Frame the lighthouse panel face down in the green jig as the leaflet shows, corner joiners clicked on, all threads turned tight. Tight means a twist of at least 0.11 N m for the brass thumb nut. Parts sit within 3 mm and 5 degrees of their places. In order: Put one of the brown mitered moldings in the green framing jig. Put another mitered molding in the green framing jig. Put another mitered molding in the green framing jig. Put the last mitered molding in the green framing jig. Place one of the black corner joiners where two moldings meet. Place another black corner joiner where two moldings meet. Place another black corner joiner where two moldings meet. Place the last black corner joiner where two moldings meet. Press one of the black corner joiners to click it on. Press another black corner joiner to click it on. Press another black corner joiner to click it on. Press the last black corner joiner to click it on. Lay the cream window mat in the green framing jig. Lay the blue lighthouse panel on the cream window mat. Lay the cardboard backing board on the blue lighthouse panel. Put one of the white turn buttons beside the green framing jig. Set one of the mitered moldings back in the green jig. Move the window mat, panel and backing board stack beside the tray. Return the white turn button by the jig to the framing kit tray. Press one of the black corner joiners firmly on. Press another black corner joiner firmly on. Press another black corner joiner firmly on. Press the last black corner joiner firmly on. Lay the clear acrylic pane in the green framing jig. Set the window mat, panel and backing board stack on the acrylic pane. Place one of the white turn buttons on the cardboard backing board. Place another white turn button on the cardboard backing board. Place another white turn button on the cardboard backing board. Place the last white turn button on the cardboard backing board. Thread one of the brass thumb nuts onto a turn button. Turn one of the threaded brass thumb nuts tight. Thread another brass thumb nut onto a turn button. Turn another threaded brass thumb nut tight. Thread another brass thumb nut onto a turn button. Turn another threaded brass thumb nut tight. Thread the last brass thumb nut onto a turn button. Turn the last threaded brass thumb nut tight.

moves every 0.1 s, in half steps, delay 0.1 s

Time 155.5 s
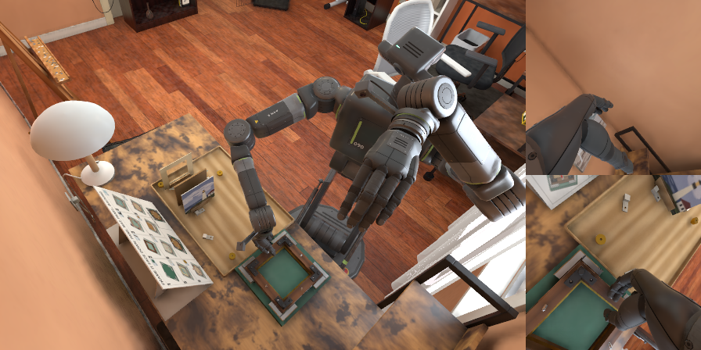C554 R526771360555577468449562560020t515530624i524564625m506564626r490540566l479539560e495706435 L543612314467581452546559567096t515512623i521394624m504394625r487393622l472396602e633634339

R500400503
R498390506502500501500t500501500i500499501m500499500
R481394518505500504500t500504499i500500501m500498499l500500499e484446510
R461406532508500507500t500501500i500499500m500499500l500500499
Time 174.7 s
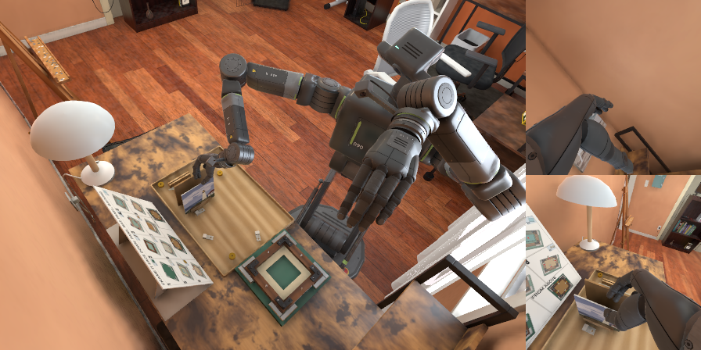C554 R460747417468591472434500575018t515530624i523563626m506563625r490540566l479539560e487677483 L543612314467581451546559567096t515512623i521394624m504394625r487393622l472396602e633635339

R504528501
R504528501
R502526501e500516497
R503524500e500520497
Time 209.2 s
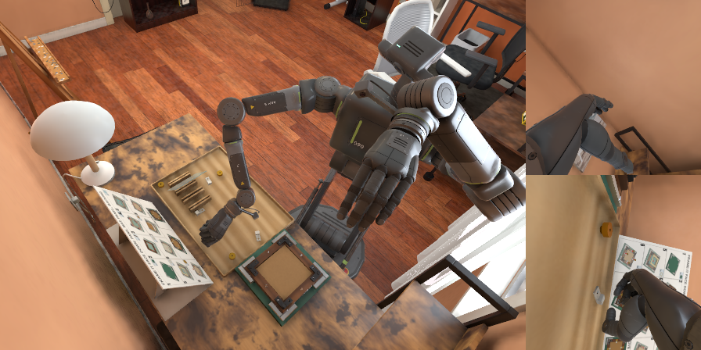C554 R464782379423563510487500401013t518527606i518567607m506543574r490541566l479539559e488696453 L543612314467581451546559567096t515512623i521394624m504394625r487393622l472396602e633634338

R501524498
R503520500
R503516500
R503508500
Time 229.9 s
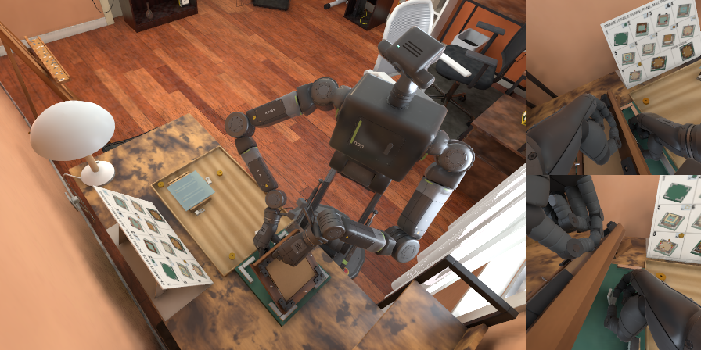C554 R530783356538579452422499437004t518533606i519559608m506545566r490542559l478541553e495718459 L533754352480595523575500566000t518462607i519448608m506455563r490457556l478458551e632743357

R508500494
hold
hold
R503500500
R503502500
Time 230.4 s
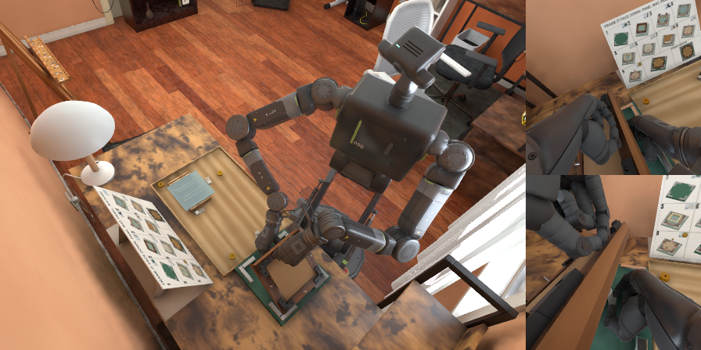C554 R532784355538579452422499437004t518533606i519559608m506545566r490542559l478541553e496719457 L533754352480595523575500566000t518462607i519448608m506455563r490457556l478458551e632743357

R503504500
R502502501
hold
Ri500495497
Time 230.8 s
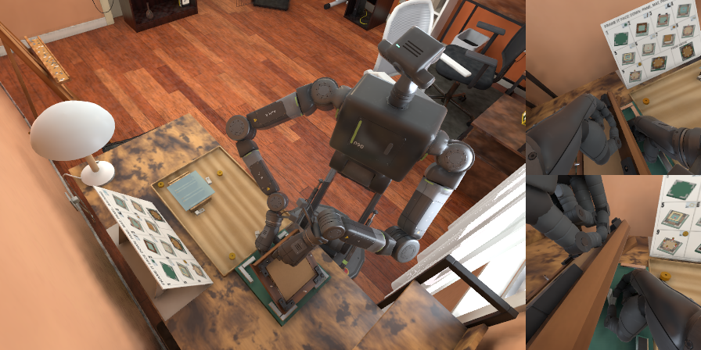C554 R532785355538579452422499437004t518533606i519559608m506545566r490542559l478541553e496720458 L533754352480595523575500566000t518462607i519448608m506455563r490457556l478458551e632743357

R503500500i501494497r500500499
Rt500503499m500500499l500500499
Rm500500498r499501498l500500498 Lt501488494
Rt500502499i500497498m500500499r500500499l500500499
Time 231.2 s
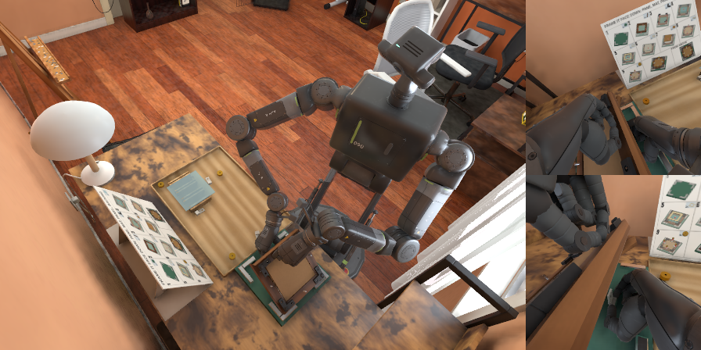C554 R532785355538579452422499437004t518532607i519559608m506545565r490542558l478541553e496720457 L533754352480595523575500566000t518462607i519448608m506455563r490457556l478458551e632743357

Rt500500499i499500500m500500501r500500501l500500501
Rt500499500i500501500
Rt500498500i500502500
Rt500497501i500502500
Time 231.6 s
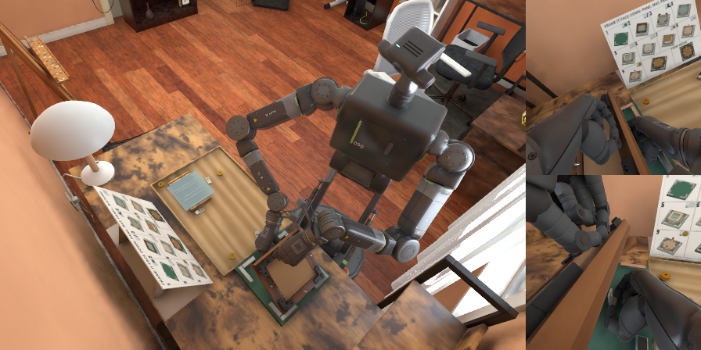C554 R532785355538579452422499437006t518532606i518561608m506545565r490542558l478541553e496720457 L533754352480595523575500566000t518462607i519448608m506455563r490457556l478458551e632743357

Rt500496501i500503500
Rt500495500i499506500m500499503r500499503l500500502
Rt499497499i499505499m500499505r500498503l500500504
Rm500500506r500498504l501498506
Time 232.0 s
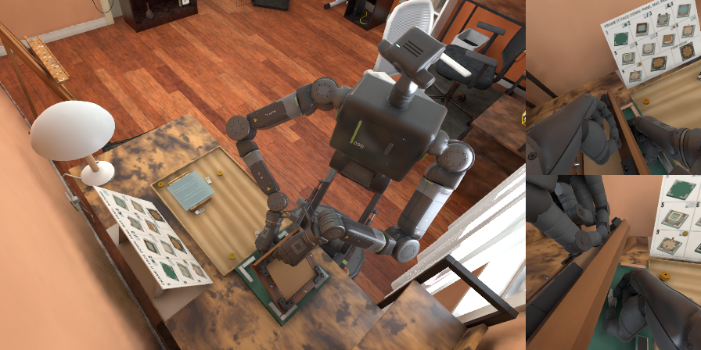C554 R532785355538579452422499437013t518526607i517566608m506544567r490542560l478541554e496720457 L533754352480595523575500566000t518462607i519448608m506455563r490457556l478458551e632743357

R501498498498500499500m500500505r500498503l501498506
Rr500499503l501499506
Rm500500502r500500502
Rl500500503
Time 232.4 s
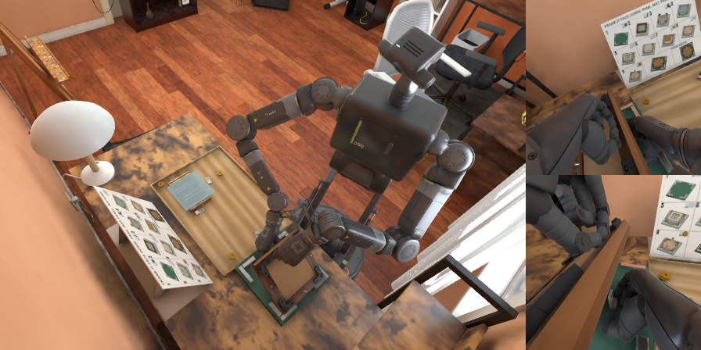C554 R532784355538579452422499437015t517526606i517568608m506544574r490540565l479539561e496720458 L533754352480595523575500566000t518462607i519448608m506455563r490457556l478458551e632743357

Rr500501501
hold
R500500500
R496498505
R492496512l499500500
R490494515l500500499
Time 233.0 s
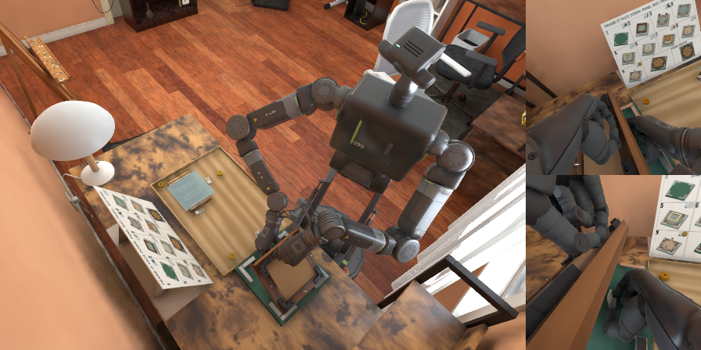C554 R531784356538579452422499437015t517526606i517568608m506544574r490540566l479539563e496720459 L533754351480595523575500566000t518462607i519448608m506455563r490457556l478458551e632743357

R488492516
R484490521l500500498
R478488528e488478529
R475488531e486474531
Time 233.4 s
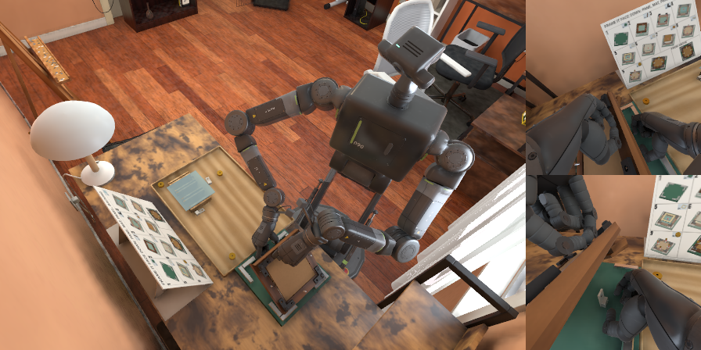C554 R528783359538579451422499437015t517526606i517568608m506544574r490540566l479539561e495718462 L533754352480595523575500566000t518462607i519448608m506455563r490457556l478458551e632743357

R474486530
R475486529 Li504515487
R475486531
R473486534
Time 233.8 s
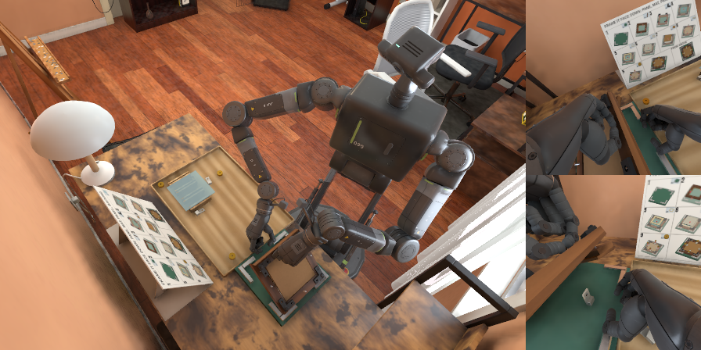C554 R522781366538579451422499437015t517526606i517568608m506544574r490540566l479539560e492712470 L533754352480595523575500566000t518462607i519448608m506455563r490457556l478458551e633743357

R469484539
R469482539
R471482536
R482488524
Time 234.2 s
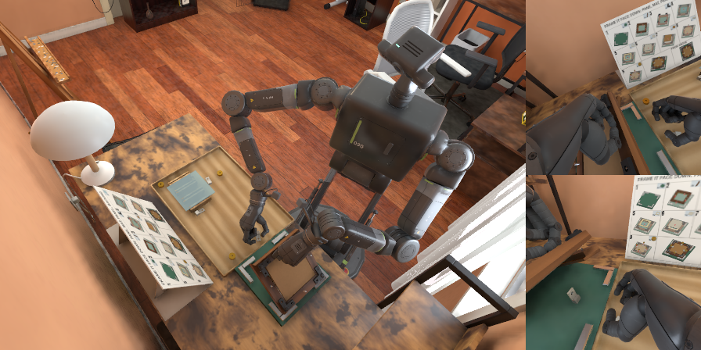C554 R515778374538579451422499437015t517526606i517568608m506544574r490540566l479539560e491707479 L533754352480595523575500566000t518462607i519448608m506455563r490457556l478458551e633743357

hold
hold
hold
hold
L499508504495500496500
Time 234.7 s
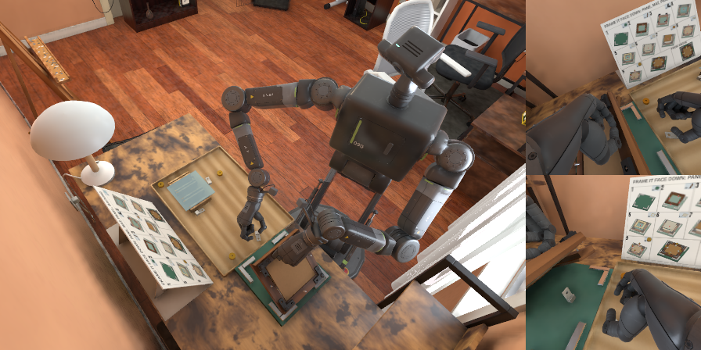C554 R514777375538579451422499437015t517526606i517568608m506544574r490540566l479539560e491706480 L533754352480595523575500566000t518462607i519448608m506455563r490457556l478458551e633743357

L494518510489500491500
L490524515486500485500
L490524515485500484500
L491524513483500486500
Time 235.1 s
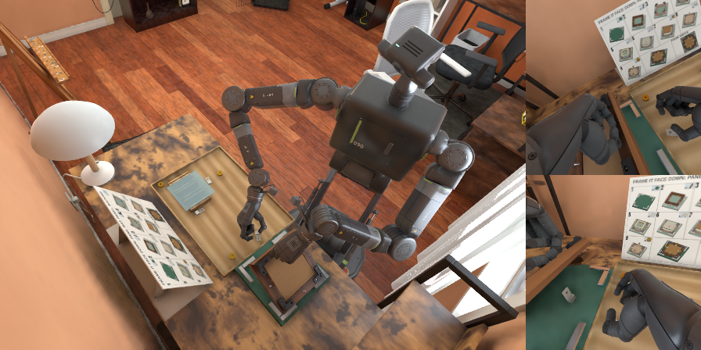C554 R514777375538579451422499437015t517526606i517568608m506544574r490540566l479539560e491706480 L531758354488598515575500566000t518462607i519448608m506455563r490457556l478458551e628742358

L492524512485500487500
L492526512485500487500
L492526512485500487500
L494524510486500488500e479490503
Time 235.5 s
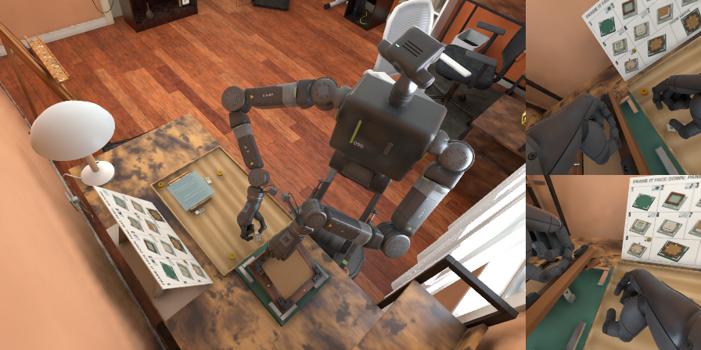C554 R514777375538579451422499437015t517526606i517568608m506544574r490540566l479539560e491706480 L529763356496600505575500566000t518462607i519448608m506455563r490457556l478458551e625741360

L496520507488500489500e483486496
L498518506488500489500e482484493
L498516506489500491500e483486496
L500510503e490490496
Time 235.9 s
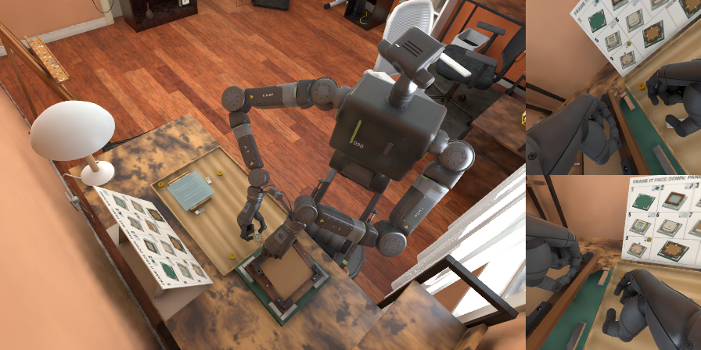C554 R514777375538579451422499437015t517526606i517568608m506544574r490540566l479539560e491706480 L527768357504600496575500566000t518462607i519448608m506455563r490457556l478458551e620738359

hold
hold
hold
L502504501497500497500
L500512503495500496500e491492495
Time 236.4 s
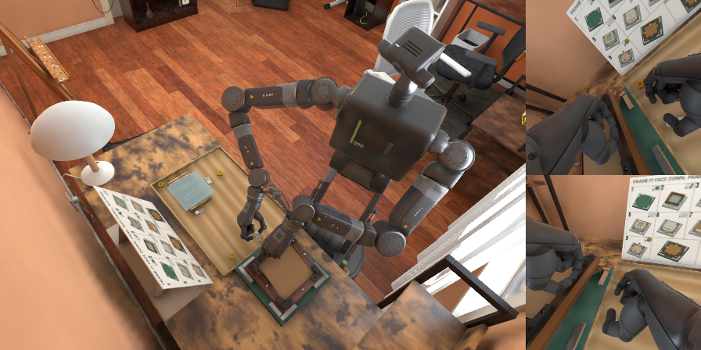C554 R514777375538579451422499437015t517526606i517568608m506544574r490540566l479539560e491706480 L527768358505600495575500566000t518462607i519448608m506455563r490457556l478458551e620737359

L499516504495500496500e491488492
L499516502497500497500e492488491
L499516504497500497500e491488495
L499516504497500497500e491490495
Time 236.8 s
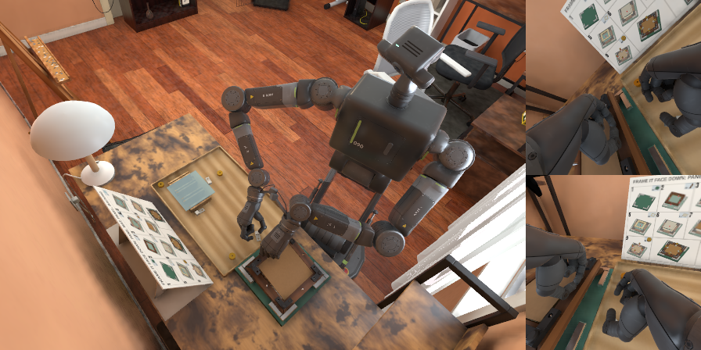C554 R514777375538579451422499437015t517526606i517568608m506544574r490540566l479539560e491706480 L527772358508599491575500566000t518462607i519448608m506455563r490457556l478458551e618735358

L499514504497500497500e491490495
L499512504e491490495
L499512504498500499500e491488495
L500512503497502497500e493488496
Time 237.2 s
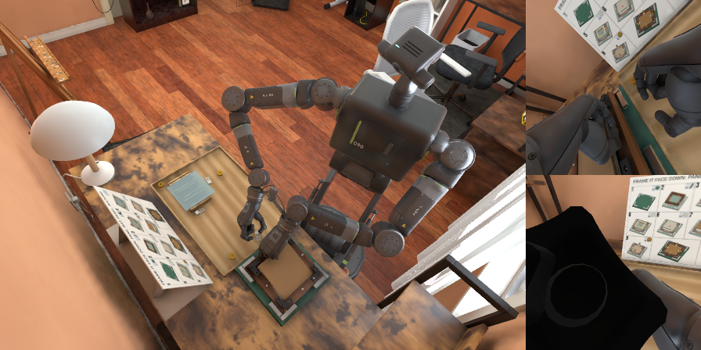C554 R514777375538579451422499437015t517526606i517568608m506544574r490540566l479539560e491706480 L526776359509599490575500566000t518462607i519448608m506455563r490457556l478458551e617733357

L500512503e491490498
L500510503498500499500e491490495
L500510503498500499500e491488495
L500508503e490490496
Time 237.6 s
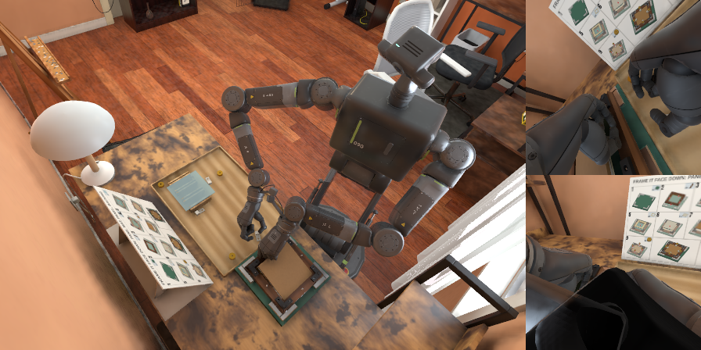C554 R514777375538579451422499437015t517526606i517568608m506544574r490540566l479539560e491706480 L526778359510599488575500566000t518462607i519448608m506455563r490457556l478458551e615731356

Le494494500
R500498500
Lt500488495
L502506504
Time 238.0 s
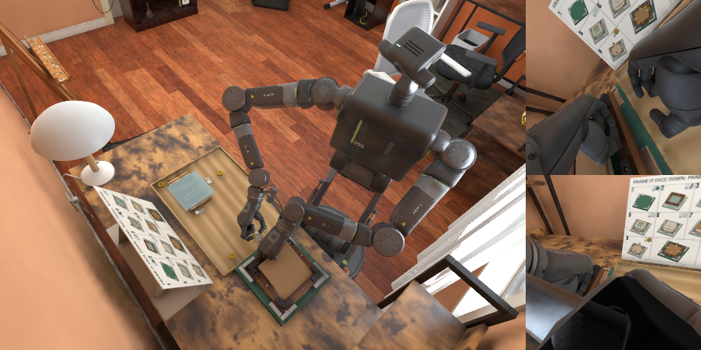C554 R514777375538579451422499437015t517526606i517568608m506544574r490540566l479539560e491706480 L526778359511599487575500566000t518463607i519448607m506455563r490457556l478458551e615730355

hold
R495494506
R483486520
R474478530
R471476536
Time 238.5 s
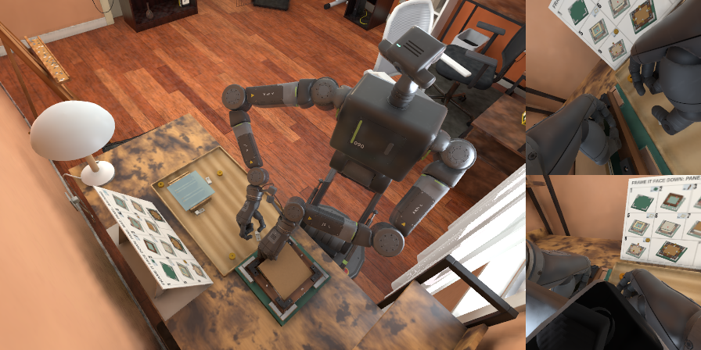C554 R512776378538579451422499437015t517526606i517568608m506544574r490540566l479539560e491703484 L526778359510599487575500566000t518463607i519448607m506455563r490457556l478458551e615730355

R471476536
R473476534
R471476533
R471476533
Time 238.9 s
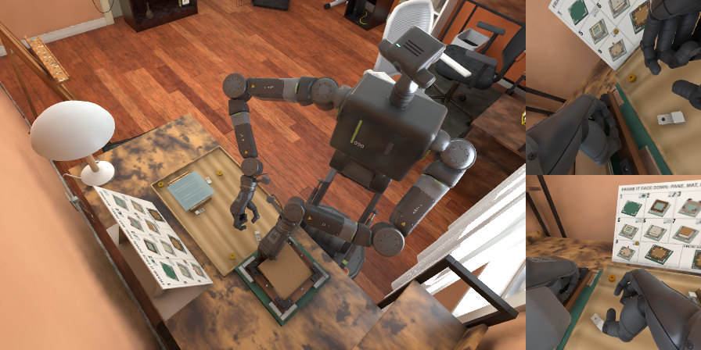C554 R506771385538579451422499437015t517526606i517568608m506544574r490540566l479539560e492696492 L526778359510599487575500566000t518463607i519448607m506455563r490457556l478458551e615730355

R476482527
R488490514
hold
hold
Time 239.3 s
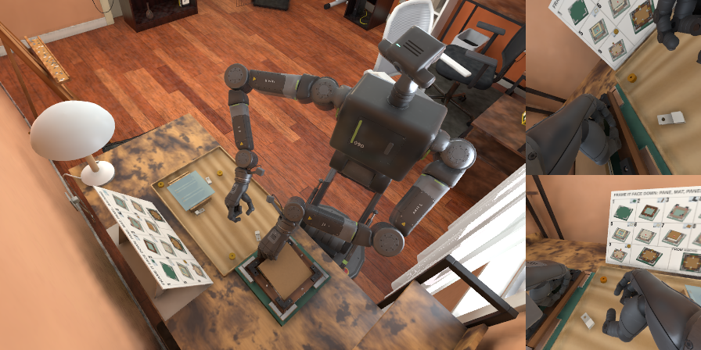C554 R502768389538579451422499437015t517526606i517568608m506544574r490540566l479539560e492693496 L526778359510599487575500566000t518463607i519448607m506455563r490457556l478458551e615730355

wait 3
R501498498
hold
hold
L500508506e493496502
L500512506500500497500e490492499
L501514508e490492499
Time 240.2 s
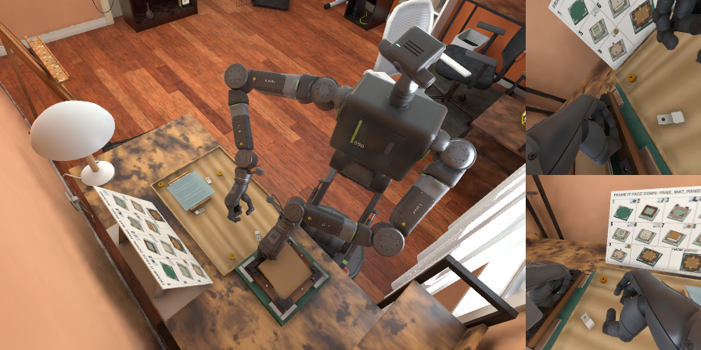C554 R502768389538579451422499437015t517526606i517568608m506544574r490540566l479539560e492693495 L526778359511599487575500566000t517463607i519448607m506455563r490457556l478458551e614729355

L501514508e493494499
L503510505e496496499
Le499500502
hold
